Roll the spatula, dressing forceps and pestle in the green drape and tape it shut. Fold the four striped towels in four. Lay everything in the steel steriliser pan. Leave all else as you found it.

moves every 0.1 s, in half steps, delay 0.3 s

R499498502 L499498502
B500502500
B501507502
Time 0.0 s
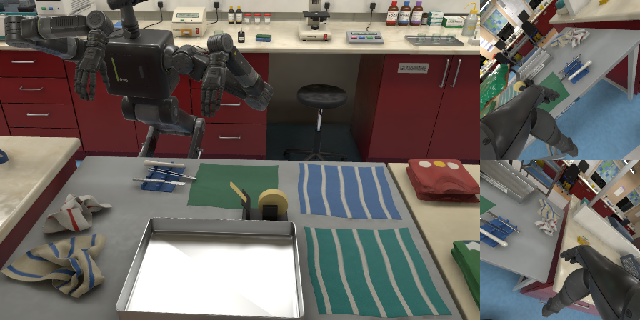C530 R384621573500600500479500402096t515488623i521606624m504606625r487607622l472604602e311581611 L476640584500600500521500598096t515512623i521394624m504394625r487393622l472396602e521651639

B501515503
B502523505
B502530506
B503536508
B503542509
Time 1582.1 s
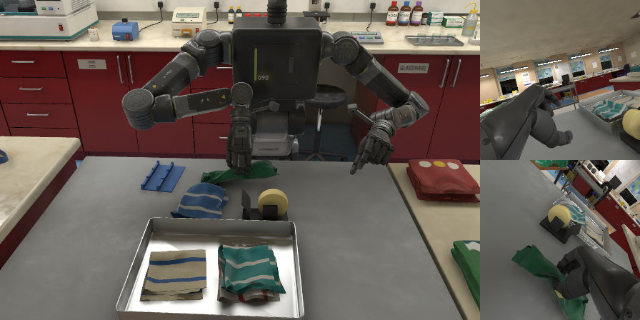C530 R507663517500600505499505400010t516535623i521560625m504561625r488572621l473557609e428620532 L579637476446563444501567574037t515489624i515417625m507457574r490460566l479461559e652641582

hold
hold
Rt501511497
Rl500499500
Ri499492497
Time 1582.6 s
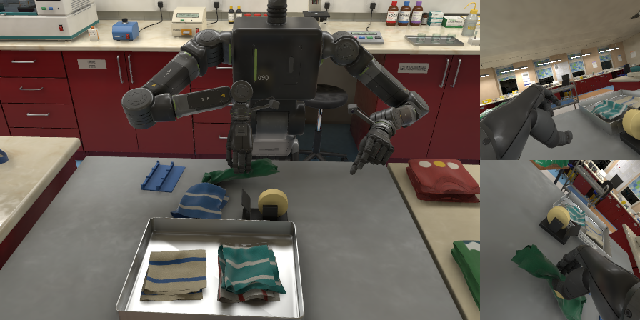C530 R507661517500600506499506400010t516535623i521559626m504560625r488572621l473557609e428619532 L579637476446563444501567574037t515489624i515417625m507457574r490460566l479461559e652641582

Rm500496498
hold
Rt501512496
Rm500496499
hold
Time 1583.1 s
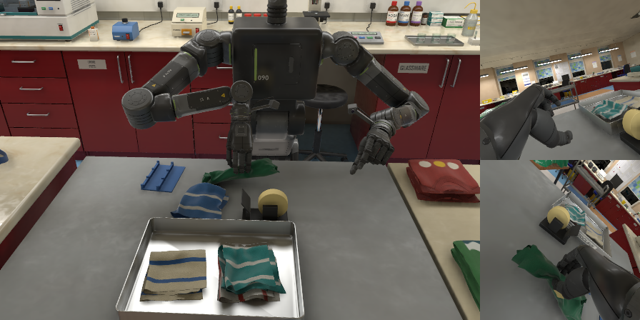C530 R507661517500600506499506400010t516535624i521559625m504560625r488572621l473556609e428619532 L579637476446563444501567574037t515489624i515417625m507457574r490460566l479461559e652641582

hold
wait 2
R502500501
R506502501
R510506503
R512508503
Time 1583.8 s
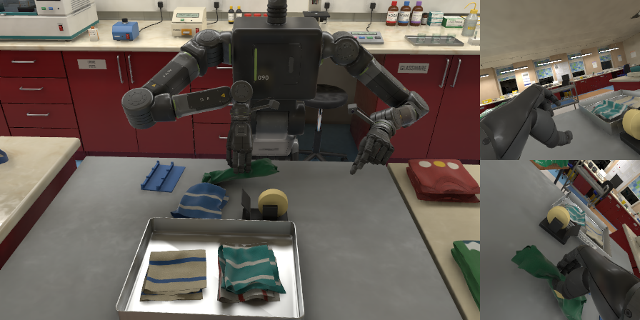C530 R507661517500600506499506400010t516535624i521559625m504560625r488572621l473556609e428619532 L579637476446563444501567574037t515489624i515417625m507457574r490460566l479461559e652641582

R518510506
R520512505
R522514506497500501500
R520514505
R522514506
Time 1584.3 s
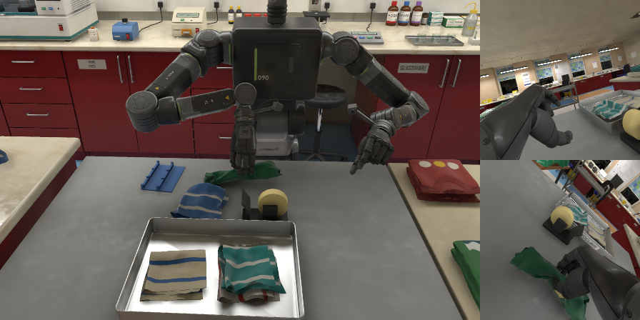C530 R510664518500600506499506400010t516535624i521559625m504560625r488572621l473556609e431621530 L579637476446563444501567574037t515489624i515417625m507457574r490460566l479461559e652641582

R520514505
R521516508
R519516507498502499500
R519516507e523512492
R519516507498500499500e523510492
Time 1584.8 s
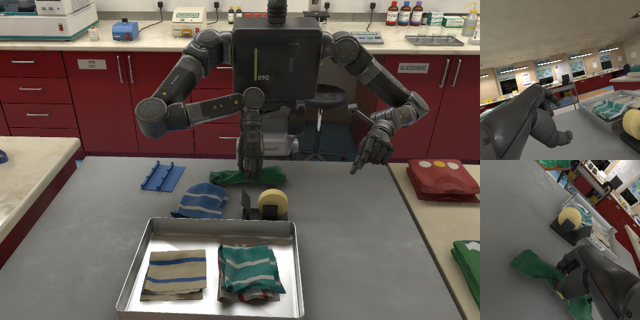C530 R516668519500600505499505400010t515535624i521559625m504560625r488572621l473556609e439627528 L579637476446563444501567574037t515489624i515417625m507457574r490460566l479461559e652641582

R518516506
R513514505
R509514505500500500500
R505512503t502511497
R502510501t500509498
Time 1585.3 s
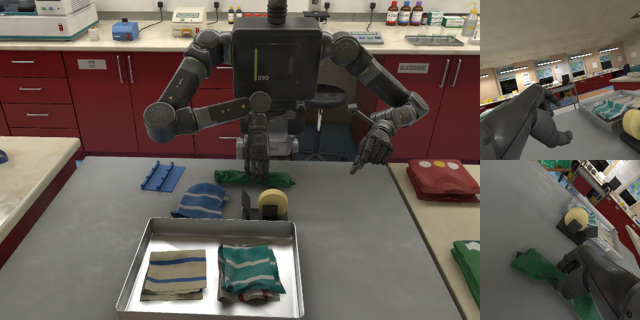C530 R521671520500600503498503400010t515535623i521559625m504560625r488572621l473556609e443629527 L579637476446563444501567574037t515489624i515417625m507457574r490460566l479461559e652642582

R499510502t500505499i500495499
hold
Rt499505499i500497500m500498500
Rt499504499l500499500
hold
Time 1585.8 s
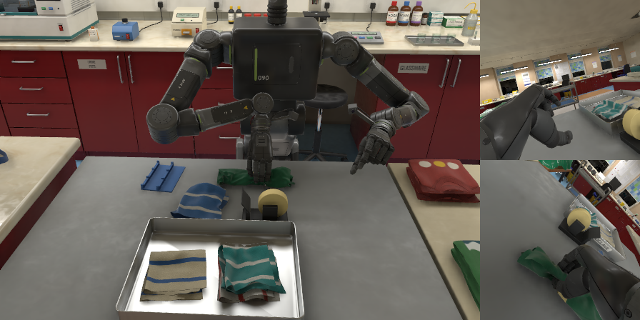C530 R522672520500600503498503400006t516536623i520556625m504558625r488572621l473557609e445630526 L580637476446563444501567574037t515489624i515417625m507457574r490460566l479461559e652642582

Rt500505499i500497499m500498499
hold
Rl500499500
hold
R496508500t499502500i500501500m500501500r500497501l500503500
